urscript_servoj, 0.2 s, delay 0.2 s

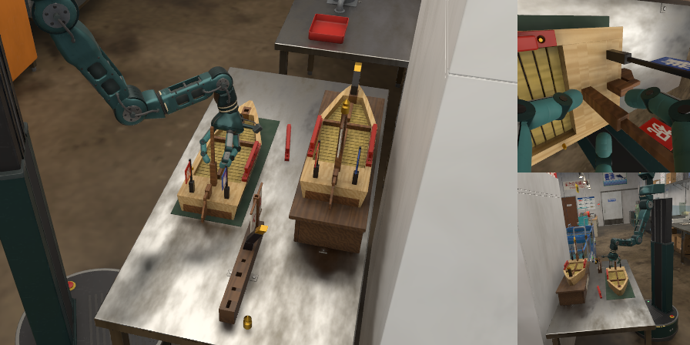R joints -8 19 84 -10 -90 150, 465 -32 140, -32 -49 -81, -76 -37 53, 53, tips 0 -34 152, 29 17 152, -32 19 152. Torso joints 812. Base. Camera 214 -1454 1294, 19 74 -64, 97 -23 2
servoj([-0.1342, 0.3354, 1.4741, -0.1686, -1.5765, 2.6195])
rq_move(163)
set_thumb([0.000, -0.034, 0.152])
set_index([0.029, 0.017, 0.152])
set_middle([-0.032, 0.019, 0.152])
set_torso([0.812])
set_base([0.000, 0.000, 0.0000])

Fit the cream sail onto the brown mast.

servoj([0.0628, 0.4381, 1.5203, 0.0758, -1.6122, 2.5274])
rq_move(165)
set_index([0.030, 0.017, 0.152])
set_middle([-0.030, 0.018, 0.152])
set_base([0.000, 0.000, 0.0001])
